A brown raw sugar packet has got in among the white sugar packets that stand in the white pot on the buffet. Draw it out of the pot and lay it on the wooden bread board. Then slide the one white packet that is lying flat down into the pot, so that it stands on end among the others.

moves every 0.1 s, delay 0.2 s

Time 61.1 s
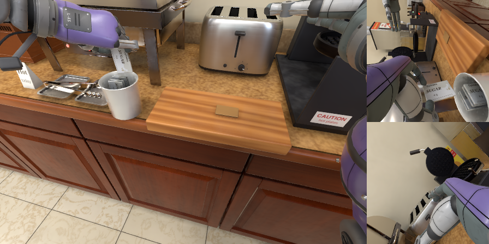C544 R544515333447509584585499553096t515488623i521606624m504606625r487607622e575580264 L461542354512561578401506511021t517479607i517429608m506456568r490459560e381521267

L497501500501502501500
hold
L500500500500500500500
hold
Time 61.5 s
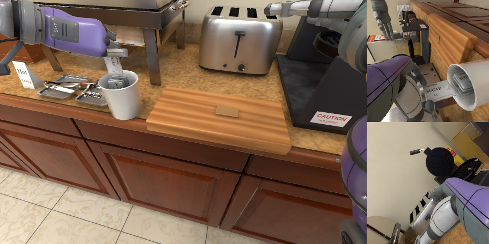C544 R544515333447509584585499553096t515488623i521606624m504606625r487607622e575580264 L457543353515554583402498519021t517479607i517429608m506456568r490459560e379525264

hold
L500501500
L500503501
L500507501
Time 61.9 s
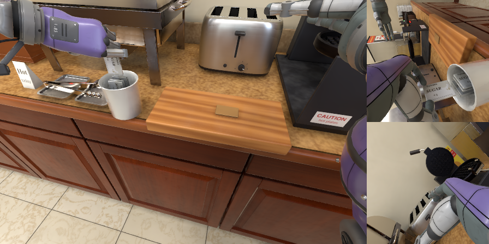C544 R544515333447509584585499553096t515488623i521606624m504606625r487607622e575580264 L457543353514554583402498518021t517479607i517429608m506456568r490459560e379525264

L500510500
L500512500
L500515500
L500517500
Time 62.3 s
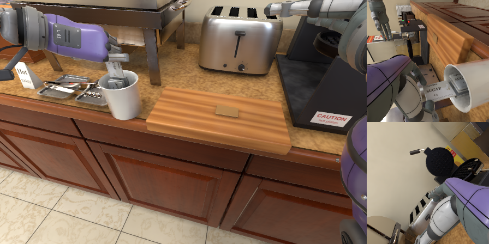C544 R544515333447509584585499553096t515488623i521606624m504606625r487607622e575580264 L457546353514554583402498518021t517479607i517429608m506456568r490459560e379525264

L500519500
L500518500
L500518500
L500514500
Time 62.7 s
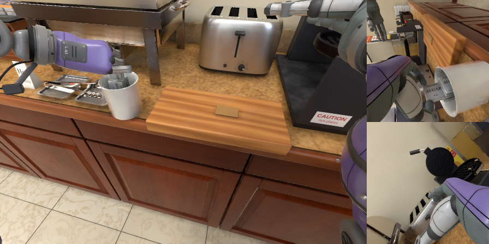C544 R544515333447509584585499553096t515488623i521606624m504606625r487607622e575580264 L457554353514554583402498518021t517479607i517429608m506456568r490459560e379527264

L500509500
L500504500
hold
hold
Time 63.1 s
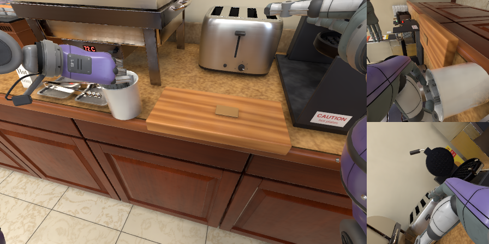C544 R544515333447509584585499553096t515488623i521606624m504606625r487607622e575580264 L457559353514554583402498518021t517479607i517429608m506456568r490459560e379528264

Lt500499499i501502499
Lt501500500i500501500
Lt500501500i500499500
Lt499502500i499498500
Lt499503500i499496500
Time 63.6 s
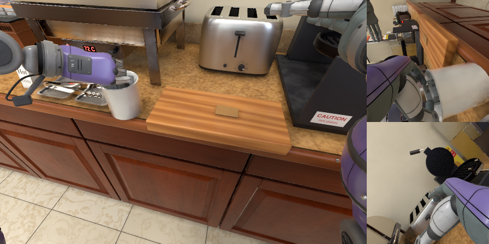C544 R544515333447509584585499553096t515488623i521606624m504606625r487607622e575580264 L457559353514554583402498518022t517479607i517429608m506456568r490459560e379528264

Lt499503500i499495500m500500503r500501503
Lt500502500m500500505r500501504
Lr500501504
L500498499t500502500i500498499m500500503r500500503
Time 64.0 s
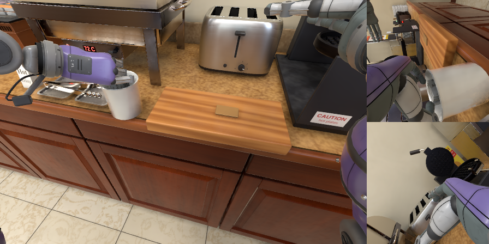C544 R544515333447509584585499553096t515488623i521606624m504606625r487607622e575580264 L457559353514554583402498518027t516482607i516424608m506457570r490459562e379528264

L499494497
L498487493499500500500t499505504i499496504m500500501
L498480488498500500500t499508511i499491513
L497476480495500501500t499511515i499489517
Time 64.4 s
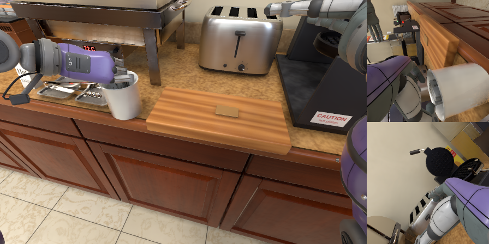C544 R544515333447509584585499553096t515488623i521606624m504606625r487607622e575580264 L456557353514554583402498518030t516484607i516422607m506457574r490460566e379528263

L495474472491499501500t499514513i500486512
L493475466488499501500t500516507i500488505
L493476464486500502500t503515501i501487499
L494480469487500502500t501509499
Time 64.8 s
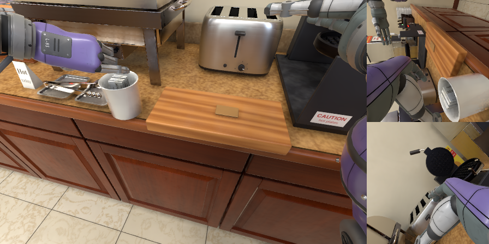C544 R544515333447509584585499553096t515488623i521606624m504606625r487607622e575580264 L454546341513563576402499518057t515502625i515403626m506457574r490460566e377531258

L496486477490500501500t499505499
L498493487494500500500
L499496494497500500500
Lt500501500
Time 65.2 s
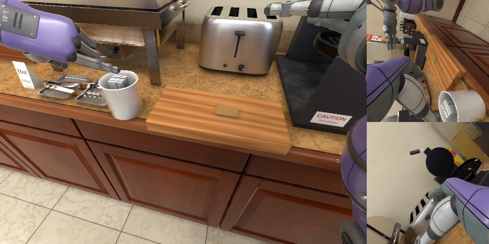C544 R544515333447509584585499553096t515488623i521606624m504606625r487607622e575580264 L453540330512574567402500518069t515511623i515398625m506457574r490460566e377532257

hold
hold
hold
hold
